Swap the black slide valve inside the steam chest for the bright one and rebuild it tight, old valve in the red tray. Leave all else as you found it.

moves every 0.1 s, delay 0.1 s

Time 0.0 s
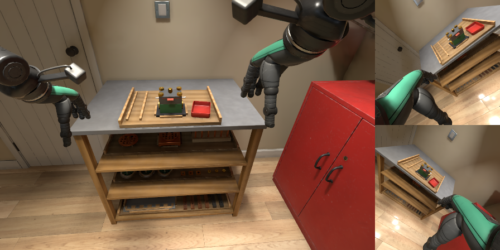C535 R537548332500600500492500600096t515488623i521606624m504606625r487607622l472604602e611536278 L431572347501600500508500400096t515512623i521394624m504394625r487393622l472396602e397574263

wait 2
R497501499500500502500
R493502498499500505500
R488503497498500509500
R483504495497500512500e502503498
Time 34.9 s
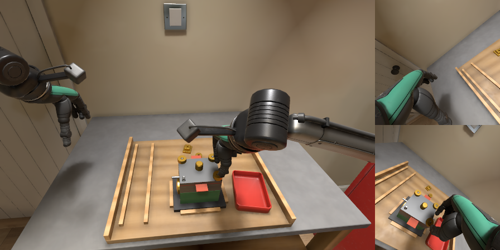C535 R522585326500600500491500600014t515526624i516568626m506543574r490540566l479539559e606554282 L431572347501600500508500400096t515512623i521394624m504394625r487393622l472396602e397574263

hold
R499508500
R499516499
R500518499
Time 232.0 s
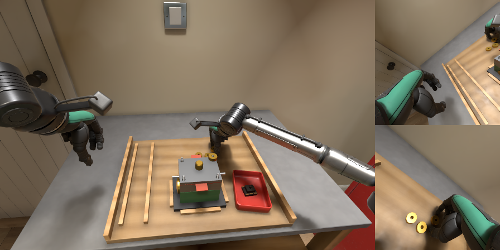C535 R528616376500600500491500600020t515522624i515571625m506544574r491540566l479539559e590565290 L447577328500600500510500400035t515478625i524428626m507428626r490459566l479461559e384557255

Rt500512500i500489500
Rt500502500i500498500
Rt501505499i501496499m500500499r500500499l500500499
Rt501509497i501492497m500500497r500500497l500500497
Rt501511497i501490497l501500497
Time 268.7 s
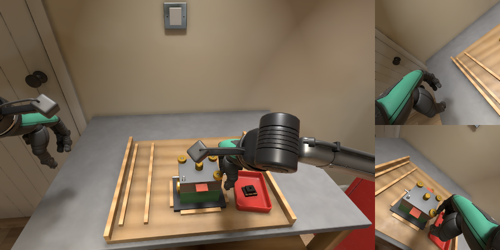C535 R526591324500600500490500600015t516526624i515569625m506544574r490540566l478539559e610557276 L429577327500600500510500400035t515478625i524428626m507428626r490459566l479461559e376551239

R489499520i500498500
R480500502
R476499501i500501500
R477499504
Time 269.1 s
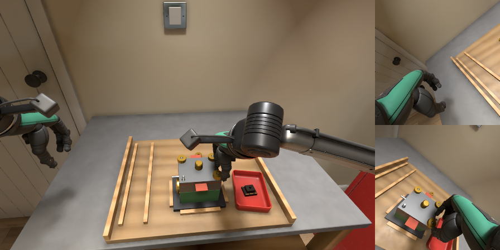C535 R522591328500600499490501600018t509522624i515567625m506544574r490540566l478539559e606558280 L429577326500600500510500400035t515478625i524428626m507428626r490459566l479461559e376551239

R485499489t508508500
R497500473t505511499
R511500481t501504500
R520500498t499500500
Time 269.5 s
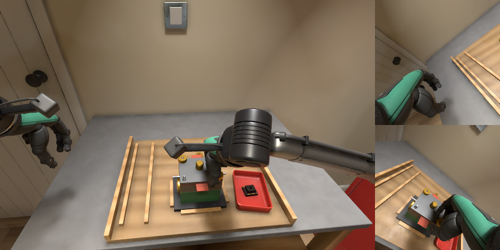C535 R519591322500600500491500600013t517527624i515567625m506544574r490540566l478539559e604559282 L429577326500600500510500400035t515478625i524428626m507428626r490459566l479461559e377551239

R524500498
R523500494e520491481
R514500510i500494499e509493492
R502499528i500493499
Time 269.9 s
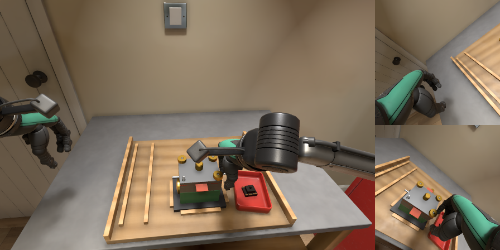C535 R526592324500600500490500600015t516526624i515569625m506544574r490540566l478539559e610557277 L429577327500600500510500400035t515478625i524428626m507428626r490459566l479461559e376551239

R489501519i500498500
R482500501i500500501
R487499493i500501500
hold
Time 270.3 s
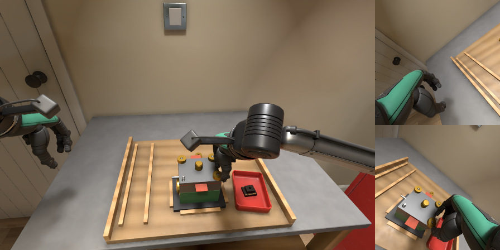C535 R522592327500600500490500600017t511523625i515568626m506544574r490540566l478539559e606558281 L429577327500600500510500400035t515478625i524428626m507428626r490459566l479461559e377551239

Rt505503500
Rt505504500
R497500502
R489500509t503505499
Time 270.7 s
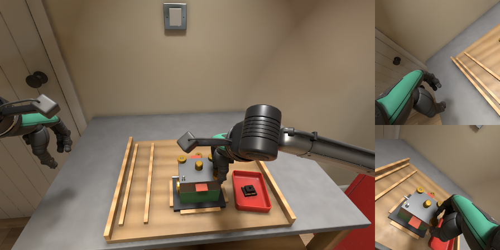C535 R521592327500600500490500600018t516523625i515567625m506544574r490540566l478539559e605559281 L429577327500600500510500400035t515478625i524428626m507428626r490459566l479461559e377551239

R483500510t502506499
R487499491t501509498
R499500474t499508498
R512500481t498500500
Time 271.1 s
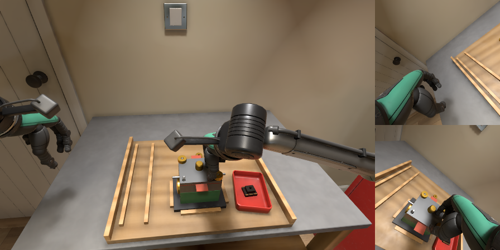C535 R517592324500600500490500600011t517529624i515567625m506544574r490540566l478539559e603560283 L429577327500600500510500400035t515478625i524428626m507428626r490459566l479461559e377551239

R520499497t498497501
R523500498
R522501495e520491483
R514501510i500495500
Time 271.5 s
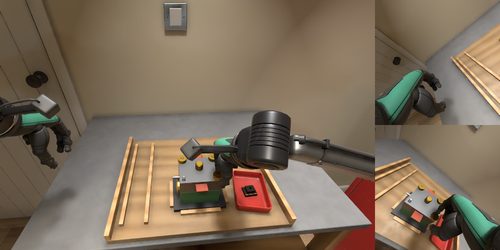C535 R525592322500600500491500600016t516526624i515572626m506544574r490540566l478539559e610558277 L429577327500600500510500400035t515478625i524428626m507428626r490459566l479461559e377551239

R502499524i500495500
R489499517i500499500
R480500501
R477500501
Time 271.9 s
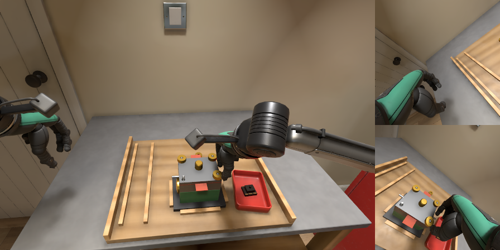C535 R523591328500600500490500600017t511524625i515568625m506544574r490540566l478539559e606558280 L429577326500600500510500400035t515478625i524428626m507428626r490459566l479461559e377551239

R477499504
R486499490t506507499
R498500476t504509499
R511500484t501503500
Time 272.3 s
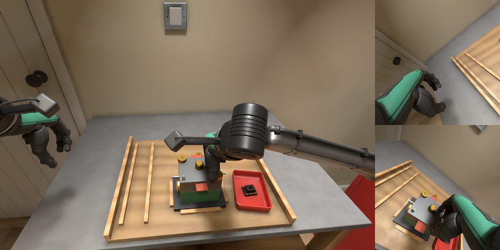C535 R517591325500600500490500600015t516525624i515568625m506544574r490540566l478539559e602559284 L429577326500600500510500400035t515478625i524428626m507428626r490459566l479461559e377551239

R519499499t499500500
R523500498
R522501494t499499500e520491482
R514501509i500495499
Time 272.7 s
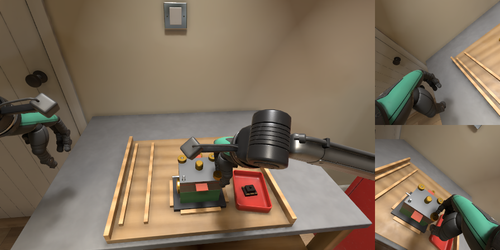C535 R525591322500600500491500600016t515526624i515571626m506544574r490540566l478539559e610558277 L429577326500600500510500400035t515478625i524428626m507428626r490459566l479461559e377551239

R502499525
R489499517i500499500
R480500501
R477500501
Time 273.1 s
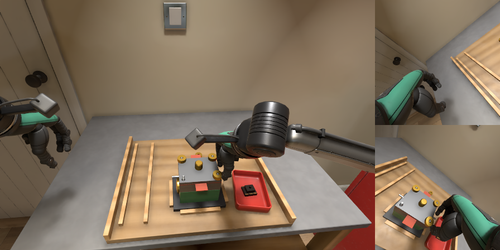C535 R523591328500600499490501600017t512523625i515568625m506544574r490540566l478539559e606558280 L429577326500600500510500400035t515478625i524428626m507428626r490459566l479461559e377551239

R478499504
R485499490t507507499
R497500476t505510499
R511500484t502504500
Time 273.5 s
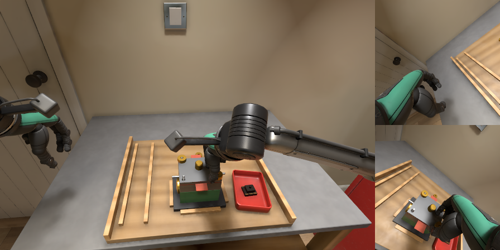C535 R517591324500600500490500600014t516526624i515568625m506544574r490540566l478539559e603560283 L429577326500600500510500400035t515478625i524428626m507428626r490459566l479461559e377551239

R520499499t499500500
R523499498
R522500494e520491482
R513501509
